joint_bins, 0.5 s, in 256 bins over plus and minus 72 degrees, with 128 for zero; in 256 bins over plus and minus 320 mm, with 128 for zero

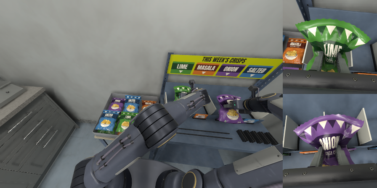R joints 27 14 -15 88 19 40 -57, 490 -521 1054, 57 0 -82, 0 -100 -1, 32. L joints -67 65 -27 60 -28 49 67, 538 -238 1055, 68 0 -73, -1 -100 0, 32. Torso joints 525. Base. Camera 54 5 1542, 71 8 -70, 10 -99 0

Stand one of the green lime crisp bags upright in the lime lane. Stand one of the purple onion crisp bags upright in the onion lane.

149 152 146 99 164 122 98 66 135 156 103 108 113 104 152 67 128 128 128 128
